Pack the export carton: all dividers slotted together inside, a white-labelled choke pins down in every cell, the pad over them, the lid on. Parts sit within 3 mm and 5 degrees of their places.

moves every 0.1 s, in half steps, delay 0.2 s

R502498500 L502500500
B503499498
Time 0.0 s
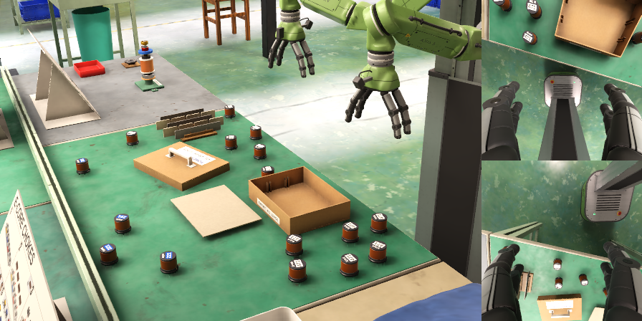C525 R529641719500600500566500425126t518426647i518574647m482574647r482426647e597598689 L574641597500600500434500575126t518574647i518426647m482426647r482574647e648596613

B511496493
B522492485
B534489478
B543485472
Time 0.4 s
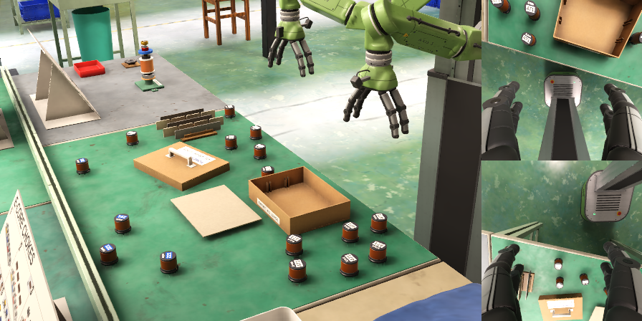C525 R528640720500600500565500424126t518426647i518574647m482574647r482426647e595598689 L572640597500600500435500576126t518574647i518426647m482426647r482574647e646596612

B550482467
B555480464
B557480462
R504500503 B557480462
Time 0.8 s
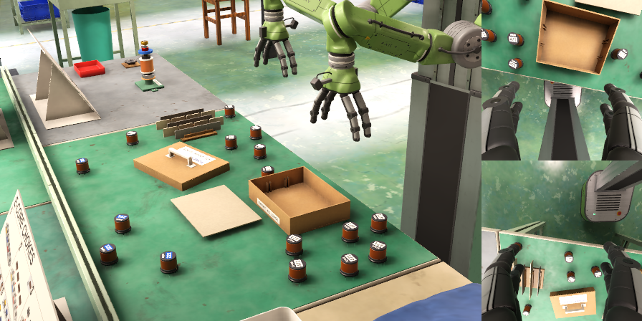C525 R514641722500600500559500419126t518426647i518574647m482574647r482426647e581598686 L548641596500600500441500581126t518574647i518426647m482426647r482574647e625596606

B554480464
B549482467
B542485472
B533489478
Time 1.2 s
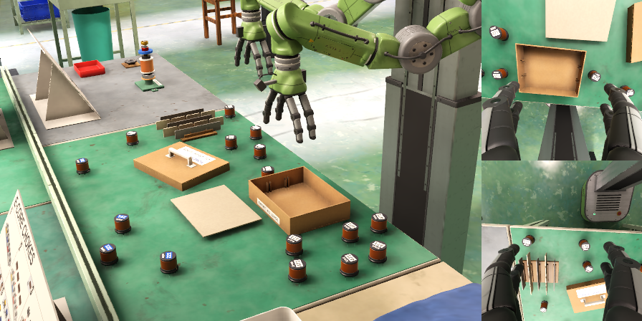C525 R497641727500600500550500413126t518426647i518574647m482574647r482426647e560598684 L517641598500600500450500587126t518574647i518426647m482426647r482574647e596596599

L508496500 B523492485
B511496492
hold
hold
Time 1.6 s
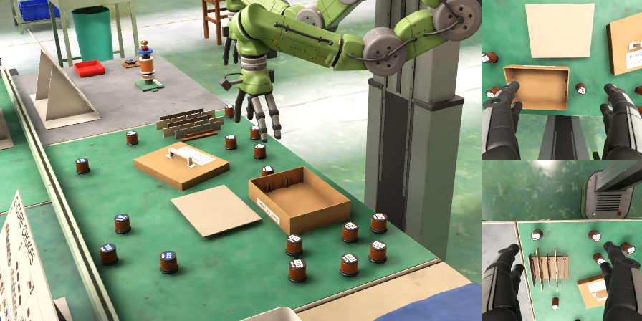C525 R488641730501600500544500410126t518426647i518574647m482574647r482426647e547598683 L501641601501600500455500590126t518574647i518426647m482426647r482574647e577596597

hold
hold
hold
hold
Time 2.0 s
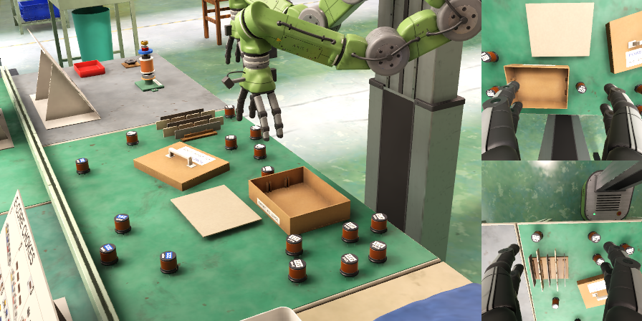C525 R490640731500600500544500410126t518426647i518574647m482574647r482426647e547598683 L503640601500600500456500590126t518574647i518426647m482426647r482574647e577596597

hold
hold
hold
hold
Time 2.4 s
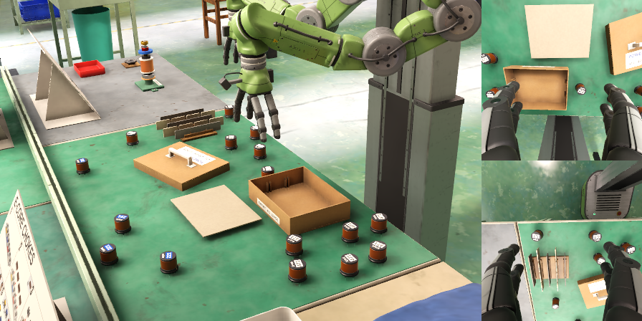C525 R488641730500600500544500410126t518426647i518574647m482574647r482426647e547598684 L501641601500600500456500590126t518574647i518426647m482426647r482574647e576596597

R502506500e500508500 L502506500e500506500
R500522500e500522500 L500522500e500522500
R500538498e500538500 L500538500e500538500
R502544498e500546500 L500546498e500546500
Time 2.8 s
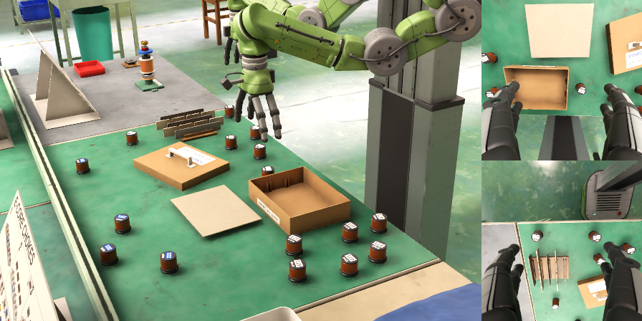C525 R489642731500600500544500410126t518426647i518574647m482574647r482426647e547598684 L502642601500600500455500590126t518574647i518426647m482426647r482574647e576597597

R502542500e500544500 L502542498e500546500
R502530500e500532500 L504530500e500534500
hold
L502502500
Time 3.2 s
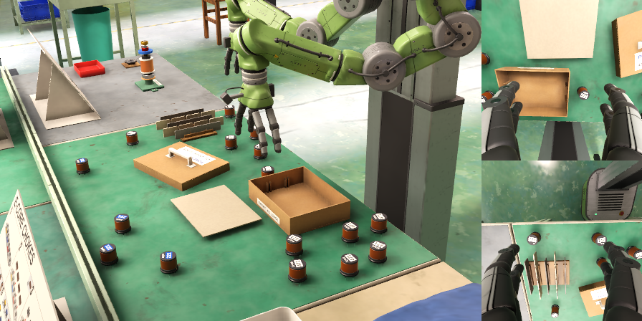C525 R489651730500600500544500410126t518426647i518574647m482574647r482426647e547607684 L501651601500600500456500590126t518574647i518426647m482426647r482574647e576605597

hold
hold
R502500500
E503502
E519513
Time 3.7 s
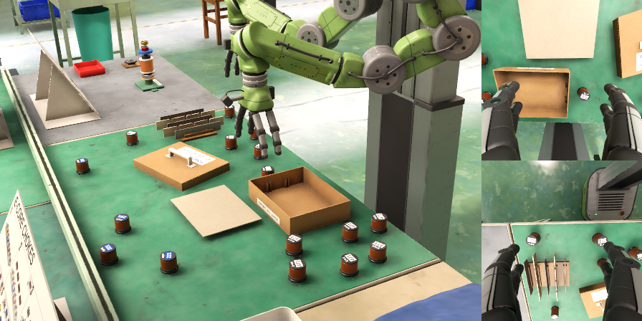C525 R489652730500600500544500410126t518426647i518574647m482574647r482426647e547608684 L501652601500600500456500590126t518574647i518426647m482426647r482574647e576607597

E543530
E562543
E560542
hold
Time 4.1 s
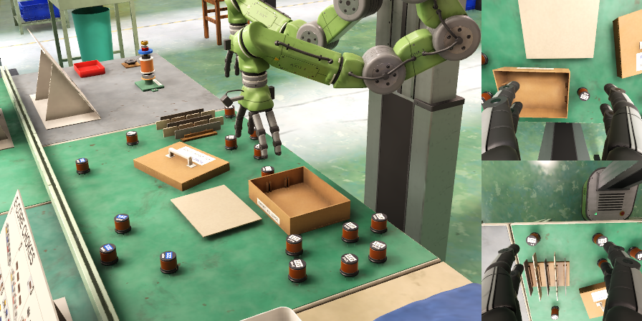C525 R489652730500600500544500410126t518426647i518574647m482574647r482426647e547608684 L501652601500600500456500590126t518574647i518426647m482426647r482574647e576607597

hold
hold
hold
hold
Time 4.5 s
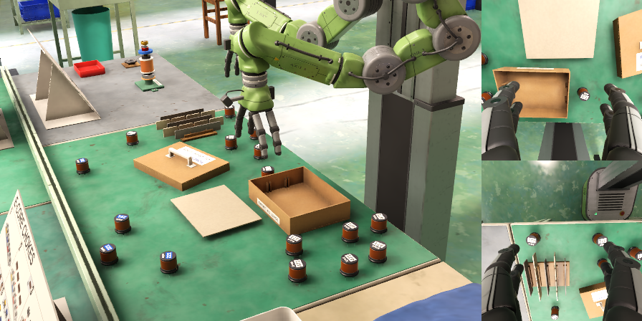C525 R489652730500600500544500410126t518426647i518574647m482574647r482426647e547608684 L501652601500600500456500590126t518574647i518426647m482426647r482574647e576607597

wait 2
R500498477
R497498454e517514490 Le500498500
R497500441e522516487
R498500446e521512491 Le500498500
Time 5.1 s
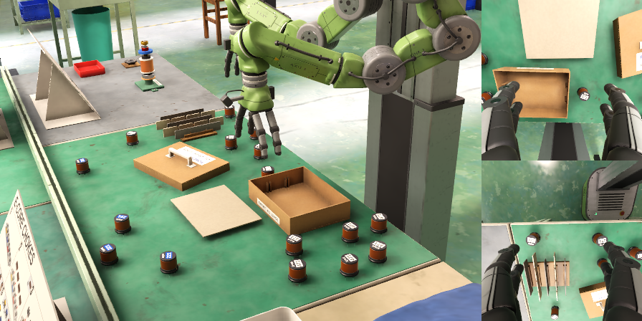C525 R489652729500600500544500410126t518426647i518574647m482574647r482426647e547608683 L501652601500600500456500590126t518574647i518426647m482426647r482574647e576607597

R501498465
hold
hold
hold
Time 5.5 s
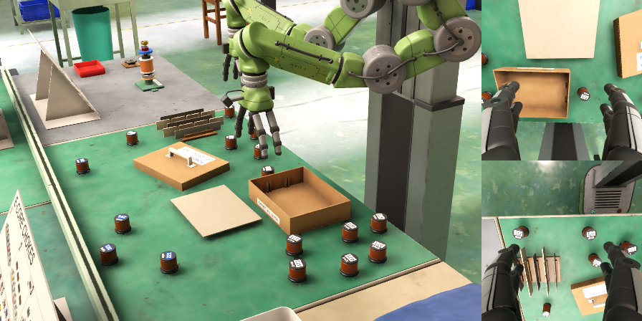C525 R488652719500600501544500410126t518426647i518574647m482574647r482426647e551611681 L501652601500600500456500590126t518574647i518426647m482426647r482574647e576607597

R500500500
R498500500t500503500i500498500m500498500r500502500 L503502495500498500500t500497500i500503500m500503500r500497500
R488506499t500508500i500492500m500492500r500508500 L507510467500484500500t500492500i500509500m500509500r500491500
R475512500t500512500i500488500m500488500r500512500 L510520437500468500500t500488500i500512500m500512500r500488500
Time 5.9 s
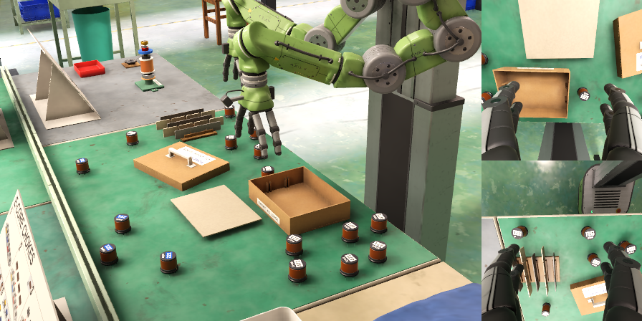C525 R488652719500600500544500410126t518426647i518574647m482574647r482426647e551611681 L501652601500600500456500590126t518574647i518426647m482426647r482574647e576607597

R468514498t500511500i500489500m500489500r500511500 L512530414500454500500t500489500i500511500m500511500r500489500
R466514497t500508500i500489500m500489500r500511500 L512534406500444500500t500492500i500511500m500511500r500489500
R466516497t500506500i500489500m500489500r500511500 L511534402500436500500t500494500i500511500m500511500r500489500
R467516500t500504500i500489500m500489500r500511500 L510532404498432500500t500495500i500511500m500511500r500489500
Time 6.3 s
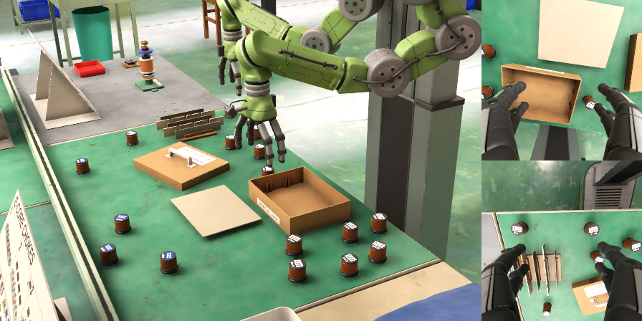C525 R483654719500600500544500410108t518438647i518562647m482562647r482438647e548612683 L503655590500600501439500579109t518562647i518438647m482438647r482562647e578609595

R467514500t500505500i500489500m500489500r500511500 L513534402498428500500t500495500i500511500m500511500r500489500
R467514500t500507500i500489500m500489500r500511500 L513532402498424500500t500493500i500511500m500511500r500489500
R467514500t500508500i500489500m500489500r500511500 L513532402498422501500t500492500i500511500m500511500r500489500
R469516500t500509500i500489500m500489500r500511500 L517528403498420501500t500491500i500512500m500512500r500488500
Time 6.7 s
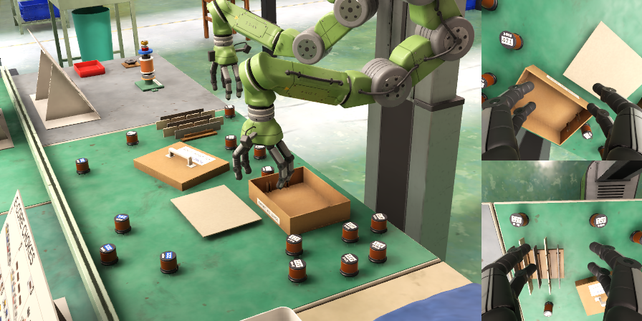C525 R476657718501600500544500410089t518444647i518550647m482550647r482450647e543615686 L505663570500600501409500542089t518555647i518450647m482450647r482550647e577614592

R469516498t500509500i500488500m500488500r500512500 L526520406498420500500t500491500i500512500m500512500r500488500
R468514498t500509500i500488500m500488500r500512500 L537510404498420500500t500491500i500511500m500511500r500489500
R467514500t500508500i500488500m500488500r500512500 L543504406498420500500t500492500i500505500m500505500r500495500
R467514500t500510500i500487500m500487500r500513500 L547500407498422500500t500490500i500504500m500504500r500496500
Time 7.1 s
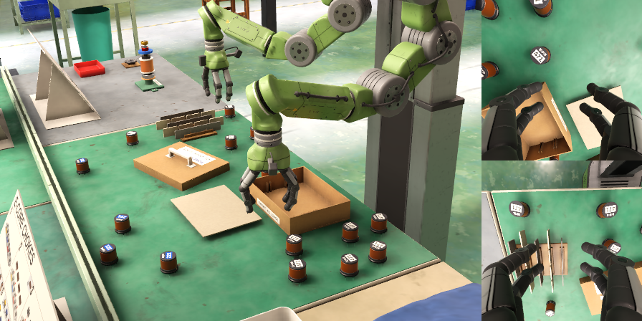C525 R469661718501600500544500410066t518455647i518537647m482537647r482463647e537617688 L508668550500600501401500486065t518545647i518464647m482464647r482536647e574618587

R469514500t500512499i500487499m500487499r500513499 L547498407498426500500t500498499i500504499m500504499r500496499
R467514500t500512499i500487499m500487499r500513499 L546498409498430500500t500495499i500511498m500511498r500489498
R467514500t500513500i500494500m500494500r500506500 L547498407498436500500t500496500i500501500m500501500r500499500
R467514500t500512500i500495500m500495500r500505500 L546498409498442500500i500498500m500498500r500502500
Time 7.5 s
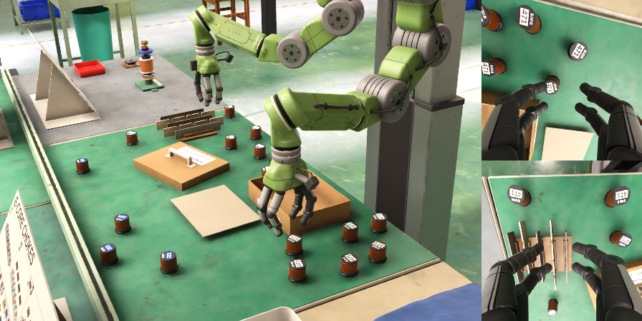C525 R462664718501600500544500410040t518467647i518523647m482523647r482477647e531618690 L517669530500600501423500436049t518535647i518470647m482470647r482530647e573619581

R468516498t500511500 L542498418498452500500t500499501i500496501m500496501r500504501
R468516498t500502499i500494498m500494498r500506498 L536500433498464500500t500498500i500497500m500497500r500503500
R469514500t500504498i500489496m500489496r500511496 L522498462498480500500
R471512501t500501500i500499500m500499500r500501500 L510498486i500499500m500499500r500501500
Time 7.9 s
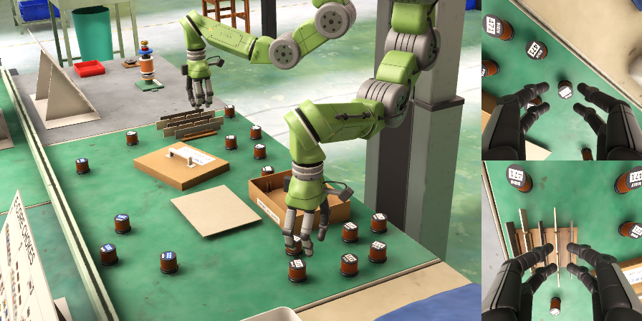C525 R454668718501600500544500410017t518482647i518515647m482515647r482485647e525619692 L526669511500600500457500410043t518531647i518472646m482472646r482528646e572619572

R481508501t500506499i500496499m500496499r500504499
Rt500509497i500491496m500491496r500509496
Rt500501501i500504501m500504501r500496501 L501498502500500500500
hold
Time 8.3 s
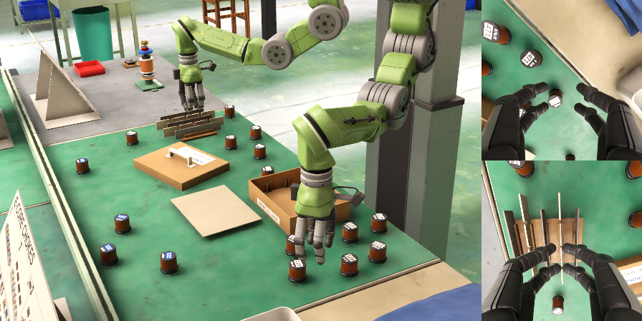C525 R448670717501600500544500410008t518485646i518510645m482510645r482490645e520620693 L529669506500600500465500406043t518530647i518471646m482471646r482529646e572619570

Rr500493503
hold
Ri500502501m500502501
R504498501
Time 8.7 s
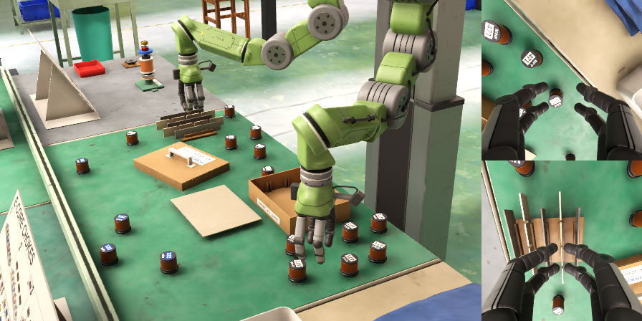C525 R448670717500600500544500410009t518487646i518512646m482512646r482488646e520620693 L529669506500600500465500406043t518530647i518471646m482471646r482529646e572619570

hold
hold
hold
R502520500500498500500
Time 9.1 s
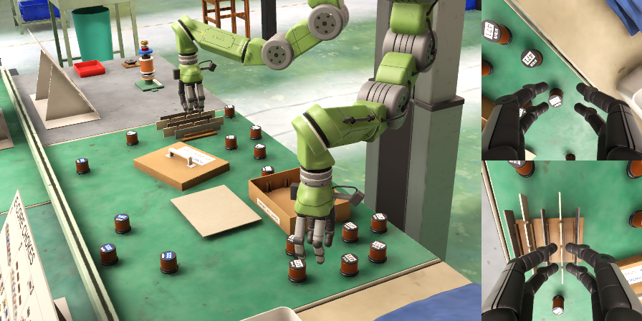C525 R448670717500600500544500410012t518486647i518514647m482514647r482486647e521620693 L529669507500600500465500406043t518530647i518471646m482471646r482529646e572619570

R502542500
R501554502
R500548502
R502538500
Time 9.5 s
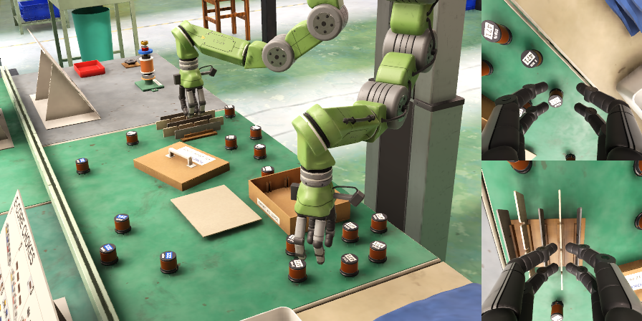C525 R449676717500600500545500411012t518486647i518514647m482514647r482486647e521621693 L529669506500600500465500406043t518530647i518471646m482471646r482529646e572619570

R502524500
hold
R502502500
hold
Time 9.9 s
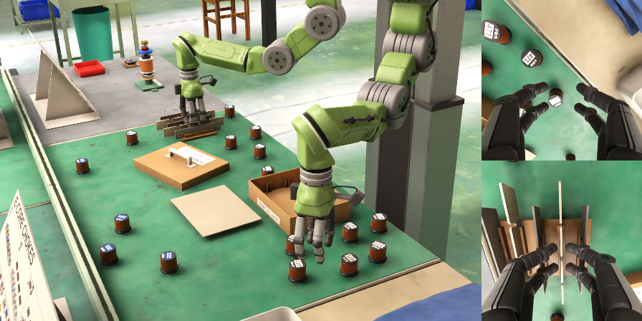C525 R448683718500600500545500411012t518486647i518514647m482514647r482486647e521624693 L529669507500600500465500406043t518530647i518471646m482471646r482529646e572619570

hold
Rt500503500i500497500m500497500r500503500
Rt500505500i500495500m500495500r500505500
Rt500505500i500495500m500495500r500505500
Rt500505500i500495500m500495500r500506500
Rt500505500i500495500m500495500r500506500
